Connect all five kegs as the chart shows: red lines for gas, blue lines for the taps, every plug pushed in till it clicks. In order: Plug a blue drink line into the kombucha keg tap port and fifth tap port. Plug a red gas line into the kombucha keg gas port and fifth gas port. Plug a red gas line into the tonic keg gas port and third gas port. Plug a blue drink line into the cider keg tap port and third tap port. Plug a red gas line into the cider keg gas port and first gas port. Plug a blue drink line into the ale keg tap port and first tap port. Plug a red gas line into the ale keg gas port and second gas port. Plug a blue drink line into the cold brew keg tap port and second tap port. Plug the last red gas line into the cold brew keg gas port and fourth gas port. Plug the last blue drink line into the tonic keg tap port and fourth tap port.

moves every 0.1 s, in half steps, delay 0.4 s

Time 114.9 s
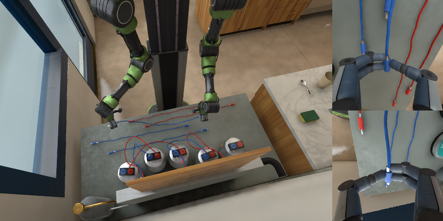C563 R411771365510597476543474413006t500489626i512511630m488513630e462698433 L556795387493599488470510595006t500511626i512488630m488487631e554698453

R600394448476456485500 L552456484477476520500
R612408447475458488500 L549456484476476518500
R622422448474460491500 L547456481475476517500
R633438450477462491500 L545456475473478513500
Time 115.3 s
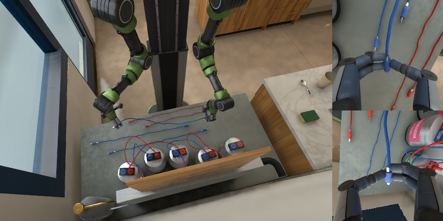C563 R425749355527592471560460430006t500489626i512511630m488513630e459698436 L564787382479595476456512589006t500511626i512488630m488487631e547698450

R639452453480464492500 L543456471472478512500
R646466456486466493500 L541456463470478513500
R649476456488468493500 L539454457470478513500
R650484458491470494500 L537454451469478516500
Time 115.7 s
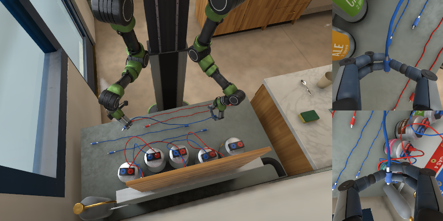C563 R445733346540585467572448454006t500489626i512511630m488513630e453698437 L573779379473587459441519579006t500511626i512488630m488487631e542698446

R651490460491470494500 L537454447471480517500
R653494463494472494500 L535454441472482519500
R655498462495472496500 L533452437470482520500
R656500463498472497500 L528454433471484522500
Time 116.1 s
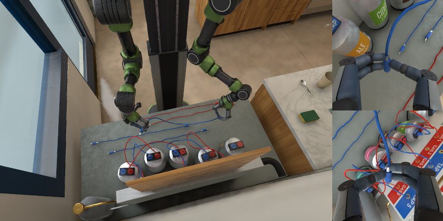C563 R471727337549581469578443474006t500489626i512511630m488513630e446700430 L580770371473576441430527566006t500511626i512488630m488487631e542699442

R654500465498474497500 L523454430472484523500
R653502466498474497500 L516456427472486526500
R653502466498474497500 L512458425473488528500
R654504467498474497500 L509460424473490528500
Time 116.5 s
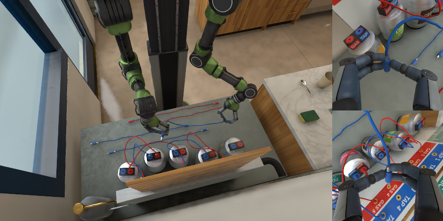C563 R498727330556579475580441489006t500489626i512511630m488513630e449701415 L586762360473561425420528552006t500511626i512488630m488487631e547700437

R654502467497474499500 L507462421474490529500
R654504467497476499500 L504464420476490528500
R654504467499476498500 L503468421476488528500
R649504468499476498500 L501478430478490524500
